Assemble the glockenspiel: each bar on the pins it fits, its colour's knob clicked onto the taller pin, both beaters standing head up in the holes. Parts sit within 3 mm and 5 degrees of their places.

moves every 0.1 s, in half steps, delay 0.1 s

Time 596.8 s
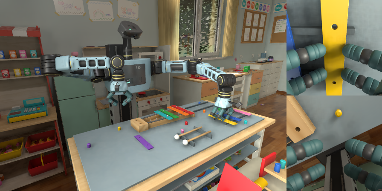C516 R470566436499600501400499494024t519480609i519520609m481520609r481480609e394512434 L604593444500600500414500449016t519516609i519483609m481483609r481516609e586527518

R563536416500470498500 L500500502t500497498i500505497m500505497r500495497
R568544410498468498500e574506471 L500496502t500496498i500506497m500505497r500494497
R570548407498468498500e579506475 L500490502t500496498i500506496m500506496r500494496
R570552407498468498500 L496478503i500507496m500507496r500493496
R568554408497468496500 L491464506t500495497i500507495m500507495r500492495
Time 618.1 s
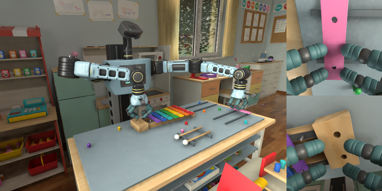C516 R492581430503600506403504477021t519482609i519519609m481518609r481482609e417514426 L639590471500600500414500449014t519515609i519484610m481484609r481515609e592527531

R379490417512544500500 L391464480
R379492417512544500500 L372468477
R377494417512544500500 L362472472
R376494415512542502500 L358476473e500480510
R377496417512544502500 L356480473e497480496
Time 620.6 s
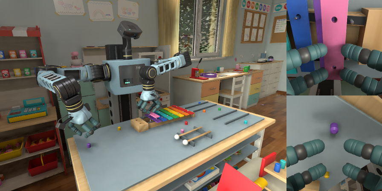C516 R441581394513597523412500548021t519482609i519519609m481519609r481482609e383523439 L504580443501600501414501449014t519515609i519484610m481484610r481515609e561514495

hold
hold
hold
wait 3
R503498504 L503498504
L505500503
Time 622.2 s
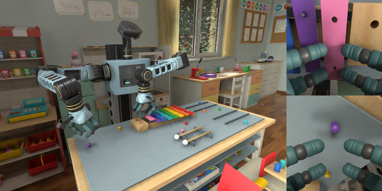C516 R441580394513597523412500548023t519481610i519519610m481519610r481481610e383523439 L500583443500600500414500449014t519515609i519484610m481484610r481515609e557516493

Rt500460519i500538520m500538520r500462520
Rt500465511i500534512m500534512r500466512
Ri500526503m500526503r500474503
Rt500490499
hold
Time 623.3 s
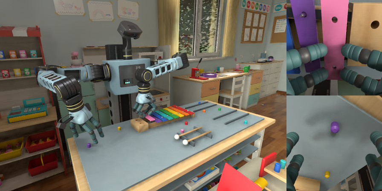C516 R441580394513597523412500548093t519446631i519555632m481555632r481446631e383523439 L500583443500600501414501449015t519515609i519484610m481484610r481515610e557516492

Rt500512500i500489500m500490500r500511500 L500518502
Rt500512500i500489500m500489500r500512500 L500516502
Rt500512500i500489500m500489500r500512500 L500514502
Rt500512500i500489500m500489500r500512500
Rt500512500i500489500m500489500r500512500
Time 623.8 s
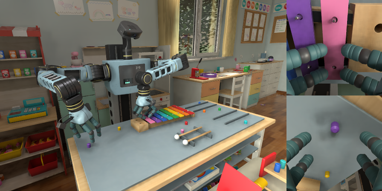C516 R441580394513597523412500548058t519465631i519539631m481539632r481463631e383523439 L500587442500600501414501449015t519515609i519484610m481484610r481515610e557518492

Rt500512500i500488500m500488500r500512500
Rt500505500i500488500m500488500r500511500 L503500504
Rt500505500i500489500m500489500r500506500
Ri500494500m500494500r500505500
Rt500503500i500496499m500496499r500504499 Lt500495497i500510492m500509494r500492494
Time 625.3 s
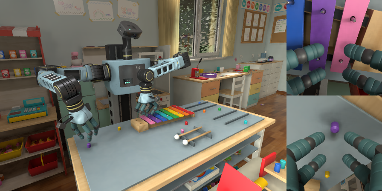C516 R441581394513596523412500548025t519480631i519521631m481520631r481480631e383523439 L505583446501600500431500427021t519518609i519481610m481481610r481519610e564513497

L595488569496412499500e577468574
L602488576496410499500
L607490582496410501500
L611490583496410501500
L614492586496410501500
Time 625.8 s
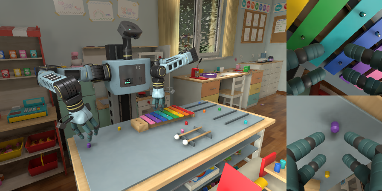C516 R441580394513596523412500548025t519480631i519521631m481520631r481480631e383524439 L523581458502600496479497402021t519518609i519481610m481481610r481519610e577509510

L616492586496410501500
L618494588496410501500e557506636
L618494588496410503500e546516642
L618496588496410503500
L618496590494410503500
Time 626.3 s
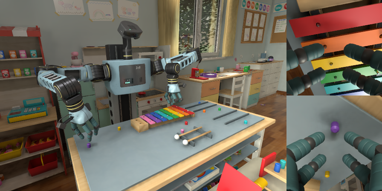C516 R441580394513596523412500548025t519480631i519521631m481520631r481480631e383524439 L549579476503600494547493412021t519518609i519481610m481481610r481519610e592510543

L618496588494410503500
L618498588494410503500
L616500586494410503500
L613500584494410503500
L611502583495410505500
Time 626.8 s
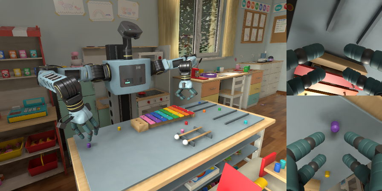C516 R441580394513596523412500548025t519480631i519521631m481520631r481480631e383524439 L570578492504600491587492451021t519518609i519481610m481481610r481519610e593521569

L609502581495410505500
L604504578495410505500
L597504573495412505500e459556568
L582506563495416505500e465546548
L565508550495426505500e472536537
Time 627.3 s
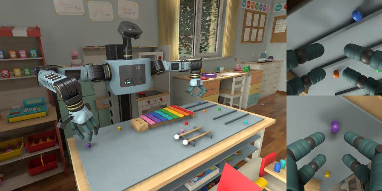C516 R441580394513597523412500548025t519480631i519521631m481520631r481480631e383524439 L593579508506599489598496517021t519518609i519481610m481481610r481519610e584537591

L542508534494440503500e481524519
L526508520496456503500
L512506510498472500500
hold
hold
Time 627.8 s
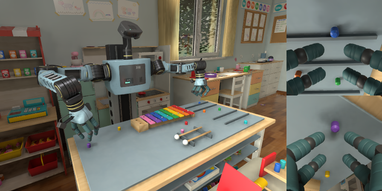C516 R441580394513597523412500548025t519480631i519521631m481520631r481480631e383523439 L600580513507599488587500549021t519518609i519481610m481481610r481519610e581540594

hold
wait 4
L496498501
hold
hold
hold
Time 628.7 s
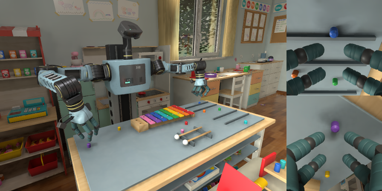C516 R441580394513597523412500548025t519480631i519521631m481520631r481480631e383523439 L600581513508599488586500552021t519518609i519481610m481481610r481519610e581540594

hold
Lt500502502i500499502m500499502r500501502
Lt500512513i500489513m500489513r500511513
Lt500527521i500472521m500472521r500529521
Lt500538519i500460519m500460519r500540519
Lt500535509i500464510m500464510r500536510
Li500476502m500476502r500524502
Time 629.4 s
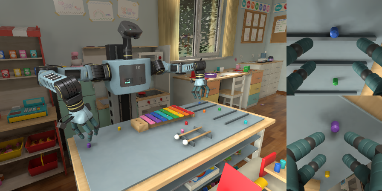C516 R441580394513597523412500548025t519480631i519521631m481520631r481480631e383523439 L600581513508599488586500552069t519544630i519458629m481458629r481542629e581540594

Lt500510499
hold
hold
R501508506 Lt500488500i500512500m500513500r500487500
R504518512 Lr500487500
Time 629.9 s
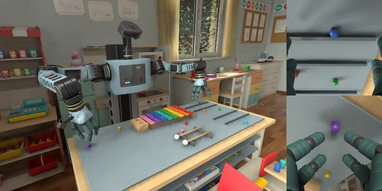C516 R441581394513597523412500548025t519480631i519521631m481520631r481480631e383523439 L600580513508599488586500552111t519564631i519436631m481436631r481564631e581540594

R505528515 Lt500489500i500512500m500512500r500488500
R505534515 Lt500489500i500511500m500511500r500489500
R502534510 Lt500489500i500511500m500512500r500489500
R501532506 Lt500489500i500511500m500512500r500489500
R498524502 Lt500489500i500511500m500511500r500489500
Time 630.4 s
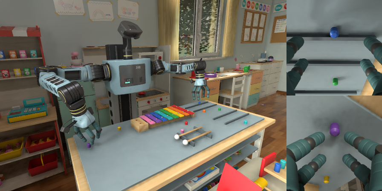C516 R442586396513597523412500548025t519480631i519521631m481520631r481480631e383525439 L600580513508599488586500552076t519546631i519453631m481454631r481547631e581540594

R498516502 Lt500489500i500511500m500511500r500489500
Lt500489500i500511500m500512500r500489500
Lt500488500i500512500m500512500r500488500
Lt500488500i500512500m500512500r500488500
Lt500492500i500512500m500511500r500488500
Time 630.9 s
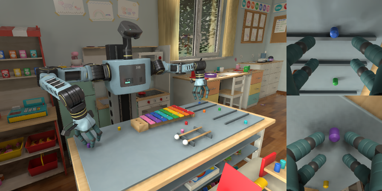C516 R442589397513597523412500548025t519480631i519521631m481520631r481480631e383525439 L600580513508599488586500552040t519527632i519470632m481472631r481529632e581540594

Lt500494500i500506500m500506500r500494500
Li500506500m500504500r500495500
Lt500495498i500506498m500506498r500494498
Lt500499500i500503500m500502500r500498500
R498500500 Li500501500r500499500
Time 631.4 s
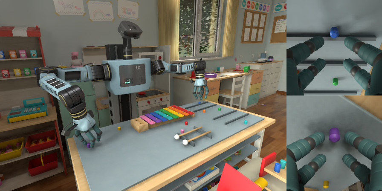C516 R442589397513597523412500548025t519480631i519521631m481520631r481480631e383525439 L600580513508599488586500552024t519520631i519480631m481480631r481520631e581540594

hold
Lm500499500
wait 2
Rt500505500i500494500m500495500r500505500
hold
R498498502498498500500t500505500i500494500m500495500r500505500
Rt500505500i500494500m500495500r500505500
R498496500t500503500i500497500m500497500r500503500
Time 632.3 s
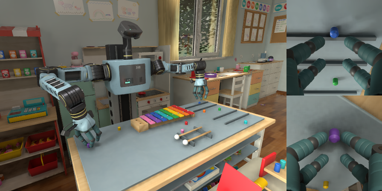C516 R442589396513597523412500548015t519485631i519516631m481516631r481484631e383525439 L600581513508599488586500552025t519521631i519480631m481479631r481521631e581540594

R500494500500498500500t500503499i500494498m500495498r500505498
R502486502500496500500t500506497i500489495m500491496r500509496
R509480507500492500500
R532472521500484500500t500507498i500489496m500493498r500507498
R559470539500476500500t500507498r500504499
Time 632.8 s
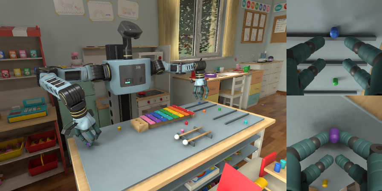C516 R442588397512597522411500546010t519487631i519513631m481508628r481492628e383525439 L600580513508599488586500552025t519521631i519480631m481479631r481521631e581540594

R588468554500470500500 L500500502
R609470567500466500500e555476466
R620472575502466500500e569472462
R625472579502466500500e579466463
R625476579502466500500
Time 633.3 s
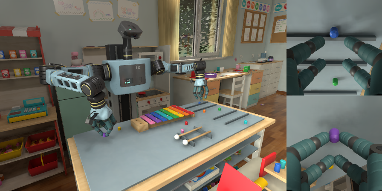C516 R459582407507597524404500527010t519487631i519513631m481507629r481493629e391521434 L601581513508599488586500552025t519521631i519480631m481479631r481521631e581540594

R627476580500466500500
R627480580500468498500
R627480580500468498500
R627484580502466498500
R627486580502466498500
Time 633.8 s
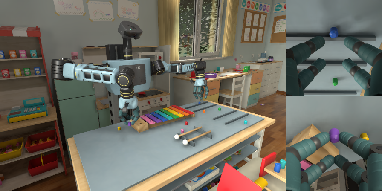C516 R485577422500597525400499504010t519487631i519513631m481507629r481493629e411516427 L601581514508599488586500552025t519521631i519480631m481479631r481521631e581540594

R624488577502466498500e632486500
R613492572502466498500
R591500558502468498500
R566506544502474498500
R536506524500482498500
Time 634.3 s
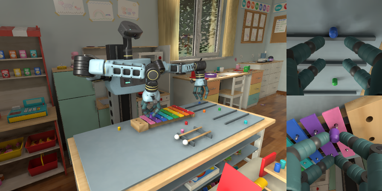C516 R509575437494597525402499480010t519487631i519513631m481507629r481493629e436514426 L601581514508599488586500552025t519521631i519480631m481479631r481521631e581540594

hold
R505500505
hold
hold
hold
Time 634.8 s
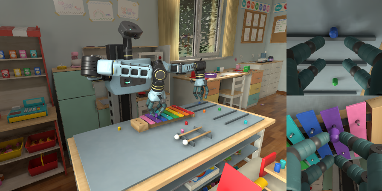C516 R514576440492597524404499472010t519487631i519513631m481507629r481493629e442514427 L601581514508599488586500552025t519521631i519480631m481479631r481521631e581540594

R498502498502500500500 L500508498
R496506499504502499500 L501518496
R496512499 L501528494
R498514498 L501534494
R498514498 L501534496
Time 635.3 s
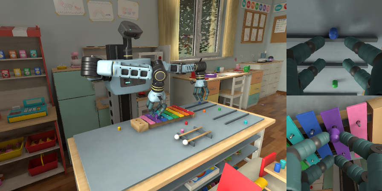C516 R514577440493596526404500473010t519487631i519513631m481507629r481493629e442515427 L601583513507599488586500552025t519521631i519480631m481479631r481521631e581540594

R498512500 L500530498
R498510500 L498522500
L498514500
L498508500
hold
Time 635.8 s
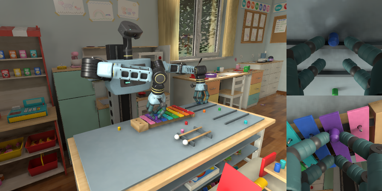C516 R514580440493596526404500473010t519487631i519513631m481507629r481493629e442516427 L601589512507599488586500552025t519521631i519480631m481479631r481521631e581539594

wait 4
L496498501
R496500501
hold
hold
hold
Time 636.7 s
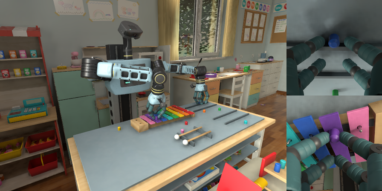C516 R514580440493596526404500473010t519487631i519513631m481507629r481493629e442516427 L601590512507599488586500552025t519521631i519480631m481479631r481521631e581539594

R496498501500498500500t500503499i500494498m500499499r500502499
Rt500501500i500501500m500501500r500501500
R496492501t500498500i500502500m500502500r500498500
R498486500t500496500i500504500m500504500r500495500
R498478500498500498500t500496500i500504500m500504500
R498474500i500503500m500505501r500495501
R498480500i500501500m500505501r500495501
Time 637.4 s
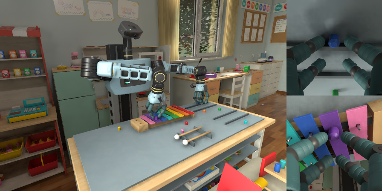C516 R514578439493596526404500472018t519483631i519517631m481510629r481490629e441516427 L601590512507599488586500552025t519521631i519480631m481479631r481521631e581539594

R496488501m500505502r500495502
Rm500505502r500495502
hold
hold
R498498502t500506500i500494500m500495500r500505500 L498496498t500494500i500505500m500505500r500495500
